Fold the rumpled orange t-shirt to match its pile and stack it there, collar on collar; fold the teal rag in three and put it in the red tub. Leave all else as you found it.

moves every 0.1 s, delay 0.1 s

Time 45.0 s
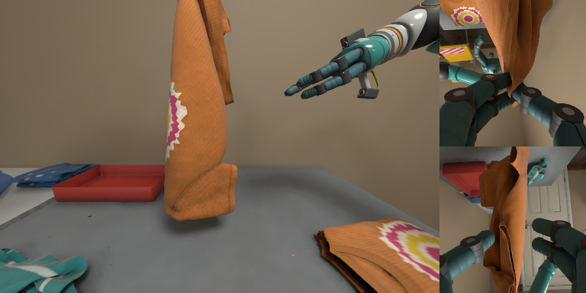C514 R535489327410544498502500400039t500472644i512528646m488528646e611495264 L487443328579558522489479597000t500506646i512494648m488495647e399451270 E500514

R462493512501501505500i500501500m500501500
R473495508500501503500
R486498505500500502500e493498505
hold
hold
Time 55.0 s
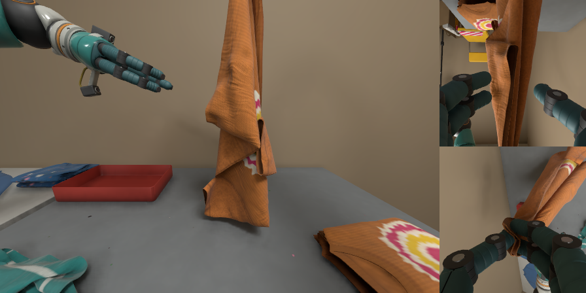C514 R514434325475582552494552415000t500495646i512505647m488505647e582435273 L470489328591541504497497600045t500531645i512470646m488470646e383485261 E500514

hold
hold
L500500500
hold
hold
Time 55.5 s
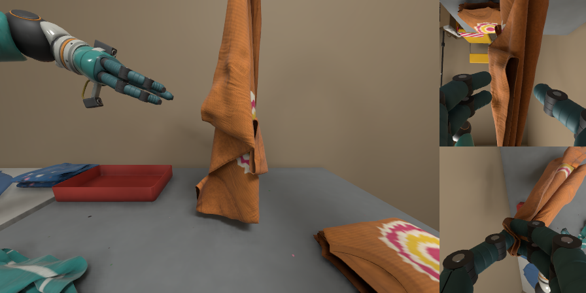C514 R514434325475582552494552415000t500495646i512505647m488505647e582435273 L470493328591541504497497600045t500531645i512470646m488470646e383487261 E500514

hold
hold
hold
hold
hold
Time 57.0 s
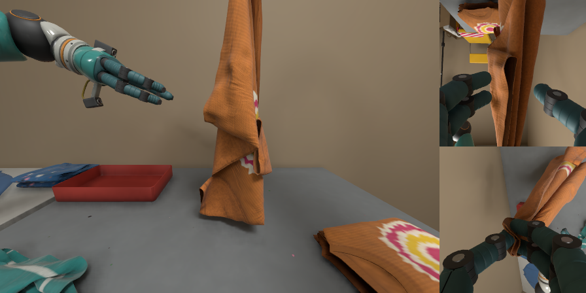C514 R514434325475582552494552415000t500495646i512505647m488505647e582435273 L470493328591541504497497600045t500531645i512470646m488470646e383487261 E500514

hold
hold
hold
L508503499499501499500t500504500i500496500m500496500
L517506499498502498500
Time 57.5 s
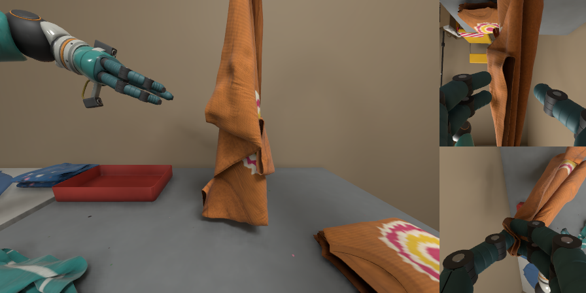C514 R514434325475582552494552415000t500495646i512505647m488505647e582435273 L470493328591541504497497600045t500531645i512470646m488470646e383487261 E500514

L527510499497504498500i500497500
L532511499497505498500
L532511499
L529510499499501499500
L526509499
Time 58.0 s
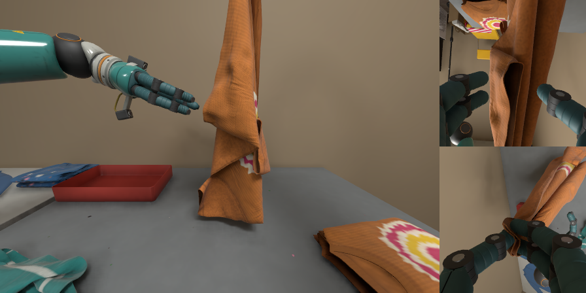C514 R514434325475582552494552415000t500495646i512505647m488505647e582435273 L486499327593538497503501600052t500535645i512466646m488466646e391491266 E500514

L524509500
L518507500
L512504500
L505501500
hold
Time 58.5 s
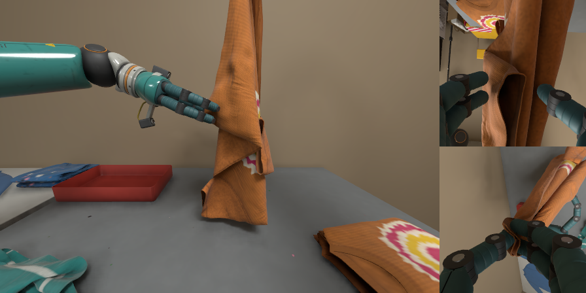C514 R514434325475582552494552415000t500495646i512505647m488505647e582435273 L496502327593537496503502600052t500535645i512466646m488466646e397494270 E500514

L500500500
hold
hold
hold
hold
hold
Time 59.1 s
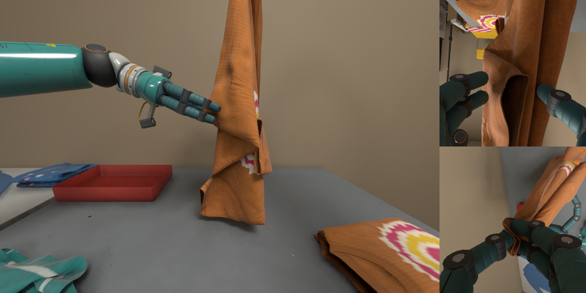C514 R514434325475582552494552415000t500495646i512505647m488505647e582435273 L496502327593537496503502600052t500535645i512466646m488466646e397494270 E500514

Lt500496500i500504500m500504500
Lt500495500i500505500m500505500
hold
Lt500496500i500505500m500505500
Lt500496500i500505500m500505500
Lt500496500i500505500m500505500
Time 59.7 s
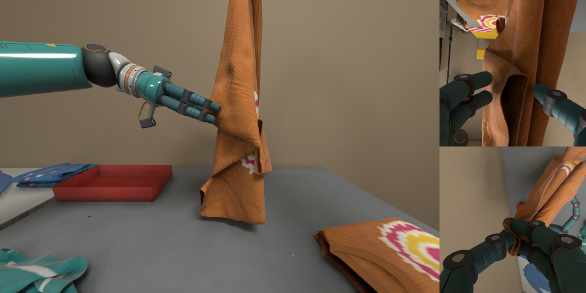C514 R514434325475582552494552415000t500495646i512505647m488505647e582435273 L496502327593537496503502600041t500530645i512472646m488472646e397494270 E500514

Lt500496500i500505500m500505500
Lt500496500i500505500m500505500
Lt500496500i500504500m500505500
Lt500496500i500504500m500505500
Lt500496500i500504500m500505500
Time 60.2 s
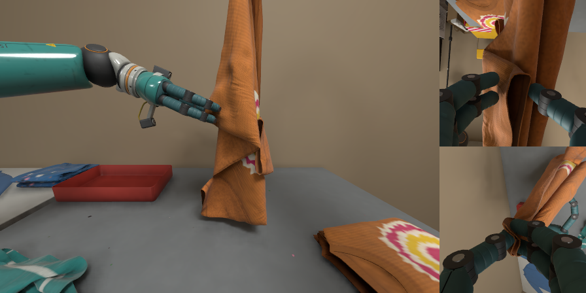C514 R514434325475582552494552415000t500495646i512505647m488505647e582435273 L496502327593537496503502600029t500524645i512478646m488478646e397494270 E500514

Lt500496500i500504500m500505500
Lt500496500i500504500m500505500
Lt500496500i500504500m500505500
Lt500496500i500504500m500505500
Lt500496500i500504500m500505500
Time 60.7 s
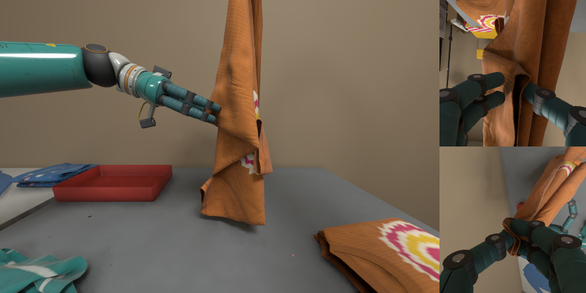C514 R514434325475582552494552415000t500495646i512505647m488505647e582435273 L496502327593537496503502600017t500518645i512484646m488485647e397494270 E500514

Lt500496500i500504500m500505500
Lt500496500i500505500m500505500
Lt500496500m500505500
Lt500496500i500505500m500505500
Lt500496500i500505500m500505500
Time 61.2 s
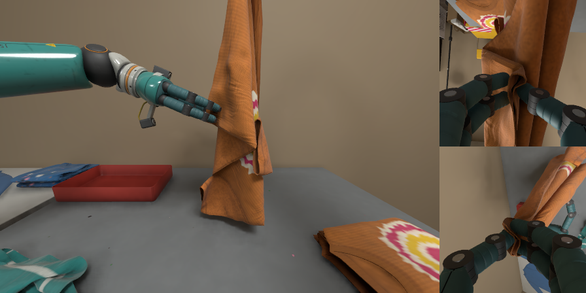C514 R514434325475582552494552415000t500495646i512505647m488505647e582435273 L496502327593537496503502600003t500512645i512490646m488493647e397494270 E500514

Lt500496500i500505500m500505500
Lt500496500i500505500m500505500
Lt500495500i500505500
Lt500494500i500506500
Lt500492496i500506497m500508496
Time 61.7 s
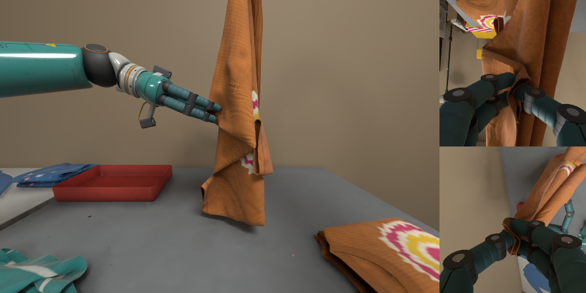C514 R514434325475582552494552415000t500495646i512505647m488505647e582435273 L496502327593537496503502600000t500510646i512495647m488496648e397494270 E500514

Lt500479489i500516492m500519491
Lt500468479i500525485m500527484
Lt500466477i500527484m500530482
hold
Lm500529482
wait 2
R503500502 L495495501502499502500
R507500505501500500500e507499497 L489489502506496504500
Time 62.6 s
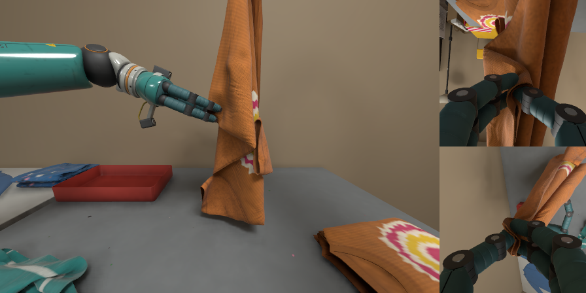C514 R514434325475582552494552415000t500495646i512505647m488505647e582435273 L496502327593538497503502600000t500507646i512498647m488496648e397494270 E500514

R512501508503500500500 L484482504509493506500
R515502510504500499500 L480478506511492507500
R515503513504500500500 L479476508512491508500
R514504514503501500500 L480477509513491508500
R514505514503501500500 L481478510513491509500
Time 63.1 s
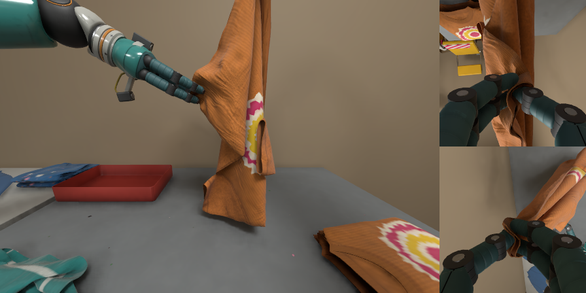C514 R522436331476579557494557418000t500495646i512505647m488505647e588437272 L485490331585548520489479597000t500507646i512498646m488496648e387481265 E500514

R514505515504500500500 L482478511512491509500
R512505515504500500500 L485478512512491508500
R512507516503501500500 L487479513513491508500
R511507517504501500500 L488479514512491509500
R511508517504501499500 L489479514511491511500
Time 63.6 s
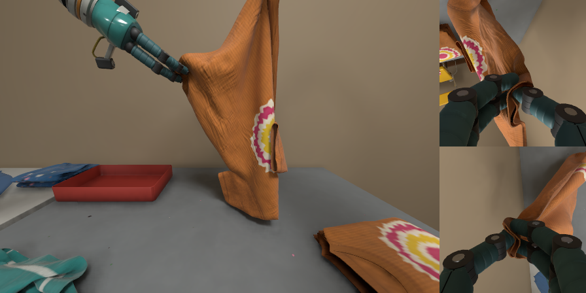C514 R529439340476575562493562422000t500495646i512505647m488505647e592442272 L476478339571554545479455587000t500507646i512498646m488496648e383468261 E500514

R510509517505500499500 L490479516509491513500
R510511519505501499500 L491479518507492514500
R509513520505501500500 L492480519506492514500
R509515521505501500500 L493481521506492514500
R508517522506501499500 L494481522507492515500
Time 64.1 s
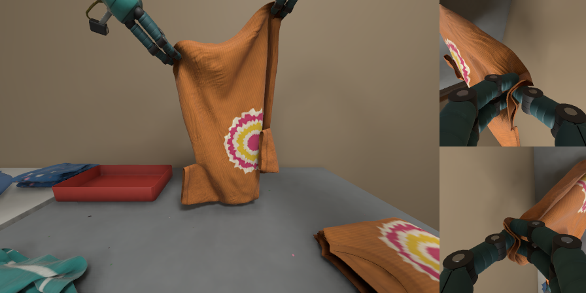C514 R533444350478570568492568427000t500496646i512505647m488505647e595446273 L471468348551561561480439577000t500507646i512499646m488496648e388459264 E500514

R507518522506501499500 L495481523507492515500
R507520523505501500500t500533477 L496482525507492515500
R507519523505501500500 L497483525506493514500
R505517519504500499500 L498486521505494511500
R503512514503500499500 L499490515504495508500
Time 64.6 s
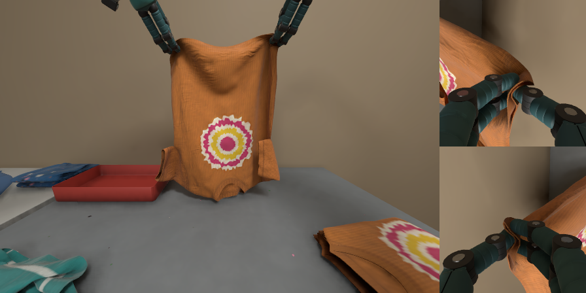C514 R537455362480563575492575434000t500496646i512505647m488505647e597454274 L468459361525563574488426567000t500507646i512499646m488496648e400449270 E500514

R501506507 L499495508503497505500
hold
hold
hold
hold
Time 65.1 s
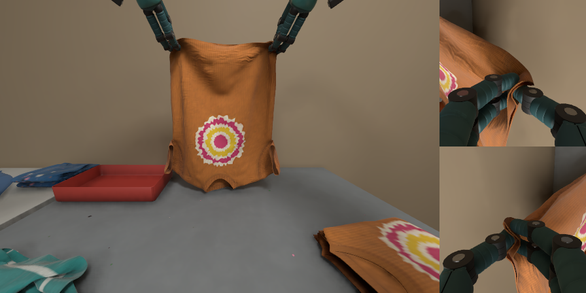C514 R538457365480562576492576436000t500496646i512505647m488505647e597456275 L468457364518562577491423564000t500507646i512499646m488496648e405447272 E500514

hold
hold
R500500500
hold
hold
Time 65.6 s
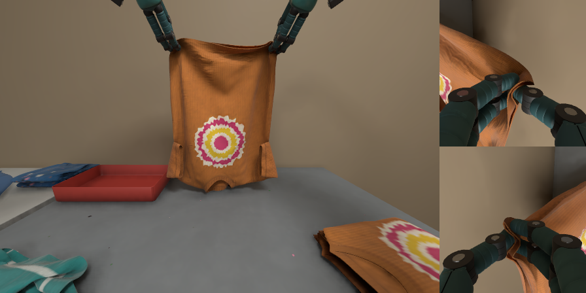C514 R538457365480562576492576436000t500496646i512505647m488505647e597456275 L468457364518562577491423564000t500507646i512499646m488496648e405447272 E500514

hold
hold
hold
hold
hold
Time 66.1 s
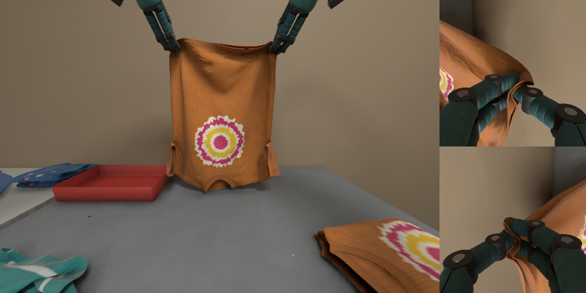C514 R538457365480562576492576436000t500496646i512505647m488505647e597456275 L468457364518562577491423564000t500507646i512499646m488496648e405447272 E500514

hold
hold
hold
hold
hold
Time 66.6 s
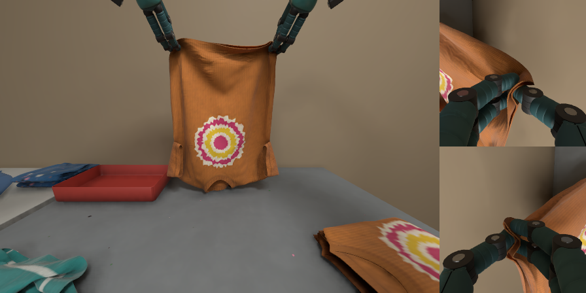C514 R538457365480562576492576436000t500496646i512505647m488505647e597456275 L468457364518562577491423564000t500507646i512499646m488496648e405447272 E500514

hold
hold
hold
hold
hold
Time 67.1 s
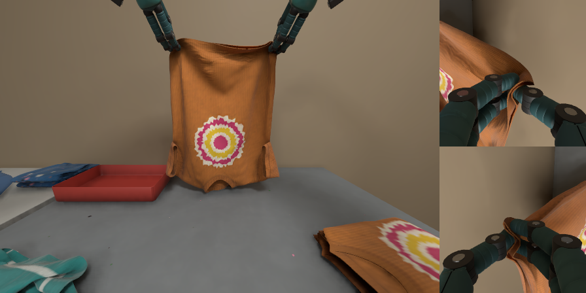C514 R538457365480562576492576436000t500496646i512505647m488505647e597456275 L468457364518562577491423564000t500507646i512499646m488496648e405447272 E500514

hold
hold
hold
hold
hold
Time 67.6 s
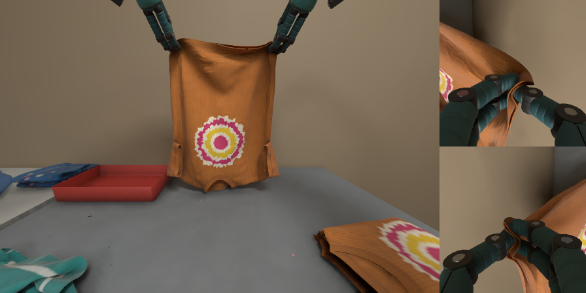C514 R538457365480562576492576436000t500496646i512505647m488505647e597456275 L468457364518562577491423564000t500507646i512499646m488496648e405447272 E500514

hold
hold
hold
hold
hold
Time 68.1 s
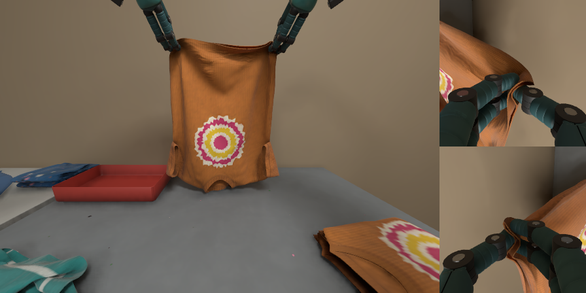C514 R538457365480562576492576436000t500496646i512505647m488505647e597456275 L468457364518562577491423564000t500507646i512499646m488496648e405447272 E500514

hold
hold
hold
hold
hold
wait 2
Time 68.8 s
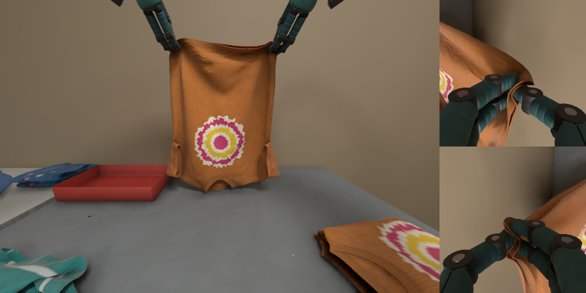C514 R538457365480562576492576436000t500496646i512505647m488505647e597456275 L468457364518562577491423564000t500507646i512499646m488496648e405447272 E500514

hold
hold
hold
R501496513502500500500 L500496513501500499500
R501491528504500501500 L499491528503500499500
R501488542506501501500 L498488541505500499500
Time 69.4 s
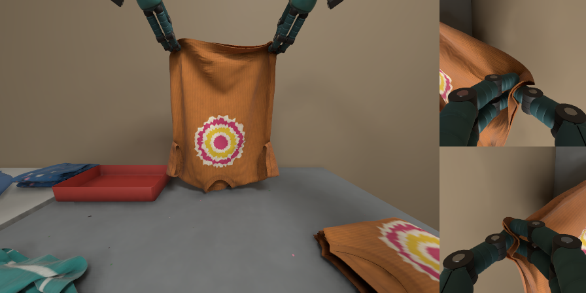C514 R538455369480560577492577437000t500496646i512505647m488505647e594456277 L467456368519561577490423563000t500507646i512499646m488496648e408447274 E500514

R502487548507501501500 L498487548507499499500
R502489545508501501500 L498489546508499499500
R502491539508501501500 L498491540509499499500
R502493532509501501500 L498493532509499499500
R501495526509501501500 L498496525509499499500
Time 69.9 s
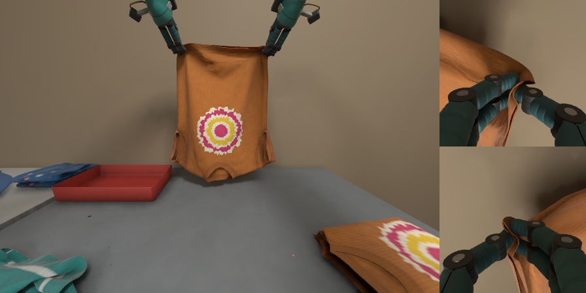C514 R538450392479550584490584447000t500496646i512505647m488505647e577454282 L466450391519550585488416553000t500507646i512499646m488496648e424448280 E500514

R501498519508501501500 L499498519509499499500
R500499513508501501500 L499500513507499500500
R501501505 L499501504
R500504496501500500500 L500504496
R500510486497500499500 L500510486498500500500
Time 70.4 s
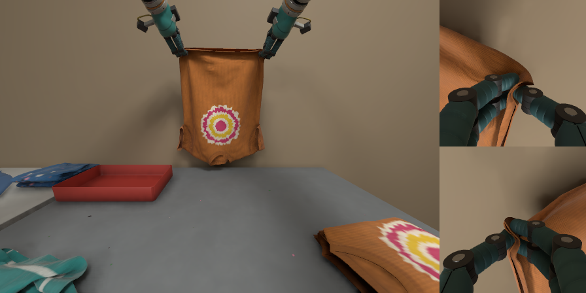C514 R539449399480540590488590457000t500496646i512505647m488505647e576456283 L466449398518541590487411543000t500507646i512499646m488496648e425450281 E500514

R500517478495500498500 L500517478495500501500
R500522471494500499500e531508492 L500522471493500502500
R501525467493500499500 L500525467493500502500
R501526467493500499500 L500526467493500501500
R500525470493500499500 L500525470493500501500
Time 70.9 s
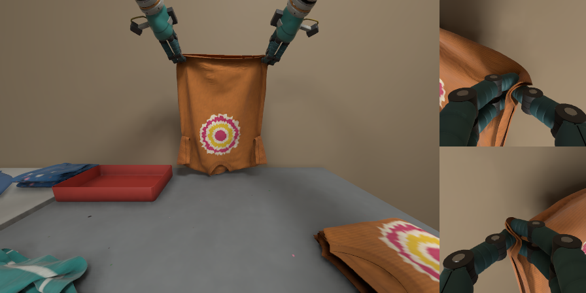C514 R539459387481548586490586450000t500496646i512505647m488505647e589460279 L466459386517548586489414550000t500507646i512499646m488496648e413452278 E500514

R499523473494500499500 L501523473493500501500
R500522475494500499500 L501522474494500501500
R500522476494499498500 L501522475494500501500e486500493
R500521475494499498500 L500521475494501501500
R500522475494500499500 L500521475494501502500
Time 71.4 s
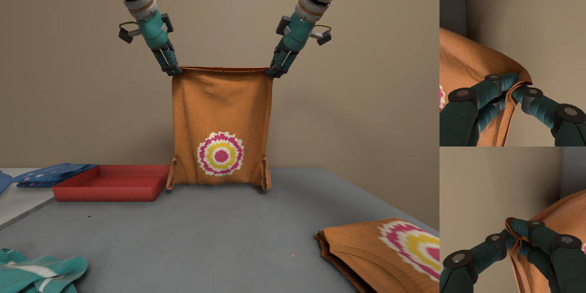C514 R539472372482557580492580441000t500496646i512505647m488505647e599465275 L466472371516558580490420560000t500507646i512499646m488496648e403454274 E500514

R500522476494500499500 L500522476494500502500
R499522476494500499500 L501523476494500501500
R500523476494500499500 L501523476495500501500
R500523476494500499500 L501522476495500501500
R500523477495500499500 L500523477494500501500
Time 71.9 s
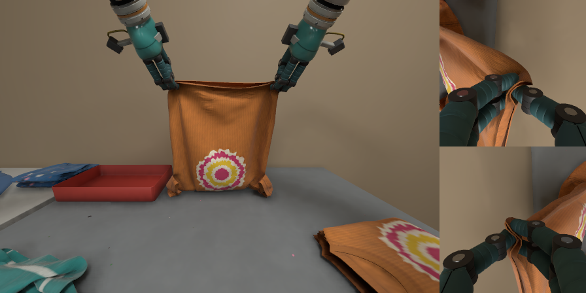C514 R539484358484566573494574433000t500496646i512505647m488505647e606468271 L467484357515566574492427567000t500507646i512499646m488496648e397456271 E500514

R500523477495500499500 L500522477494500501500
R500523478494500499500 L500523477494500501500
R500518482495500499500 L500518482495500501500
R500514487497500499500 L501513487497500501500
R500507493 L501507493
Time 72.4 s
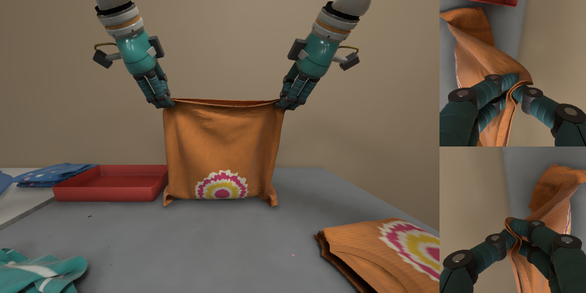C514 R539496346485573567495567426000t500496646i512505647m488505647e610471268 L467496345514573567493433574000t500507646i512499646m488496648e393459269 E500514

R500502498499500500500 L500503498499500500500
hold
hold
hold
hold
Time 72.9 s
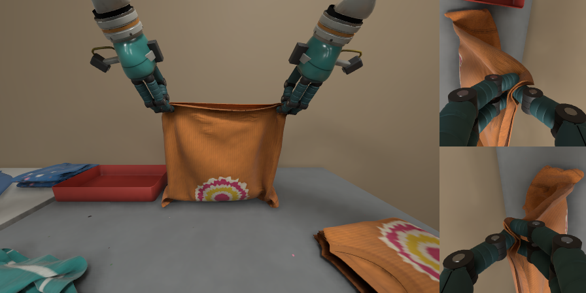C514 R539498344485574566495566425000t500496646i512505647m488505647e611472268 L467498343513574566493435575000t500507646i512499646m488496648e393460269 E500514

hold
hold
hold
hold
hold
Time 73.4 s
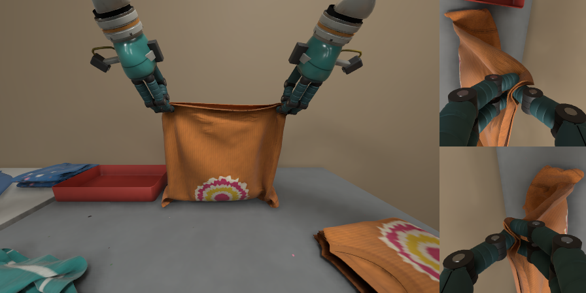C514 R539498344485574566495566425000t500496646i512505647m488505647e611472268 L467498343514574566493435575000t500507646i512499646m488496648e393460269 E500514

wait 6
R500508493498500499500 L500507493499500501500
R500516484497500499500 L500516484497500501500
R500525475496500499500 L499526475496500501500e493504496
R500531468495500499500 L499532469495500501500
R500534465494500499500 L500534467494500501500
